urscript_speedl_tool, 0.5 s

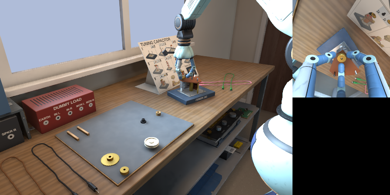R 175 316 980, 1 100 0, 57 0 82, 32, tips 0 -24 146, 21 12 146, -21 12 146. Base. Camera 1234, -1 40 91, 100 3 0

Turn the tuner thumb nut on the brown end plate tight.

speedl(in_tool([0.000, 0.000, 0.000, 0.00, 0.00, -2.07]), a=5)
rq_move(197)
set_thumb([0.000, 0.000, 0.000])
set_index([0.000, 0.000, 0.000])
set_middle([0.000, 0.000, 0.000])
set_base([0.000, 0.000, 0.000])
